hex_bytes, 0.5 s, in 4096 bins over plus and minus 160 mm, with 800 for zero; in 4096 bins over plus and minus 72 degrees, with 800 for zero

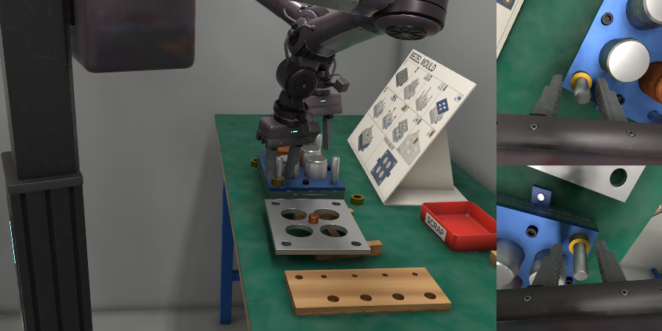R 80 421 1066, -10 98 16, -88 -1 -48, 40. L 182 421 1243, 9 98 -18, -88 0 -47, 40. Base. Camera 488, 1 36 93, 100 -4 0

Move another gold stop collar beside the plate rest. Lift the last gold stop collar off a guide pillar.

8218068838067FB7FFA347EC80A879800800800A36800800800
